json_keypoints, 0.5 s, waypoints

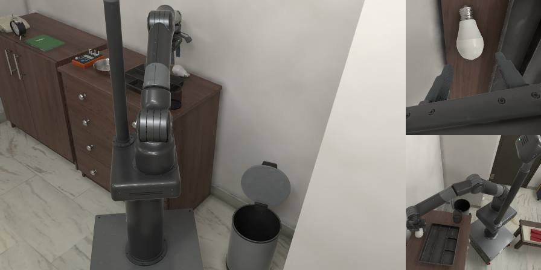R 192 731 924, 6 7 -100, -43 -90 -9, 74. Camera 13 -1139 1780, 15 80 -58, 99 -15 6
{"arm": {"points": [184.0, 722.5, 1043.9, 211.9, 772.9, 928.7, 171.6, 688.7, 920.2]}}

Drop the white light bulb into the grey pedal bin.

{"arm": {"points": [177.2, 736.4, 1043.7, 205.6, 786.9, 928.7, 163.8, 703.4, 919.9]}}
